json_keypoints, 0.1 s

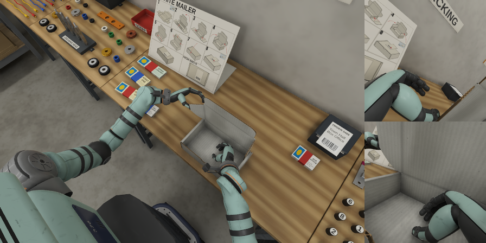R 495 15 868, 0 57 -82, 99 14 9, 22, tips 13 21 104, 18 57 105, 3 55 104. L 563 169 975, 6 -99 -14, -100 -6 0, 37, tips 11 -15 104, 17 -65 106, 3 -65 105. Base. Camera 238 -137 1678, 29 38 -88, 69 -72 -8
{"right": {"points": [496.0, -54.0, 966.2, 474.6, 11.8, 866.0, 516.2, 17.7, 869.8], "thumb": [12.7, 21.2, 104.3], "index": [17.7, 56.9, 105.4], "middle": [3.3, 55.1, 104.4]}, "left": {"points": [556.5, 287.5, 991.8, 534.8, 167.3, 975.1, 592.0, 170.6, 975.1], "thumb": [11.4, -15.0, 104.0], "index": [17.4, -65.0, 105.6], "middle": [3.3, -64.7, 105.3]}, "base": [0.0, 0.0, 0.000]}

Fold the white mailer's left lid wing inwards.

{"right": {"points": [497.3, -54.3, 955.4, 471.3, 10.9, 855.2, 518.5, 17.4, 858.6], "thumb": [12.9, 21.1, 104.2], "index": [17.6, 57.0, 105.5], "middle": [0.3, 66.0, 109.6]}, "left": {"points": [540.8, 274.2, 994.8, 518.2, 153.9, 978.3, 576.7, 157.1, 978.3], "thumb": [12.6, -13.5, 104.1], "index": [17.4, -65.5, 105.3], "middle": [3.2, -64.6, 105.3]}, "base": [0.1, 0.0, 0.000]}
